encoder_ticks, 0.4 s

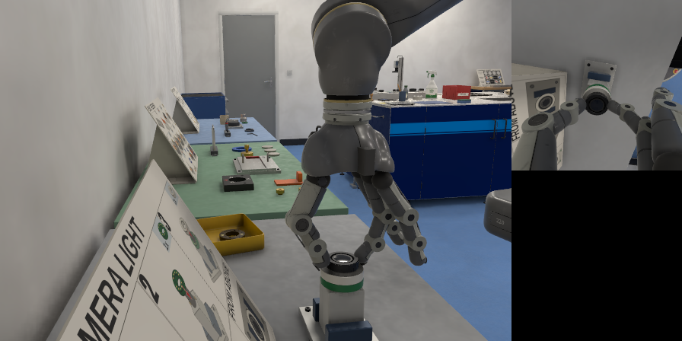R joints -34 23 -30 99 -8 72 165, 587 91 132, 1 0 -100, -100 9 -1, 36, tips 0 -31 175, 30 104 173, 0 29 178, -30 95 176. Torso joints 692. Base. Camera 865 568 376, -30 -92 -23, -95 32 -2
1666,2305,1711,3176,1962,2867,3927,36,0,-31,175,30,104,173,0,29,178,-30,95,176,692,0,0,2048

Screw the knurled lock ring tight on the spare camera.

1670,2305,1716,3176,1959,2867,3904,24,0,-32,175,30,105,173,0,30,178,-30,95,176,692,0,0,2048
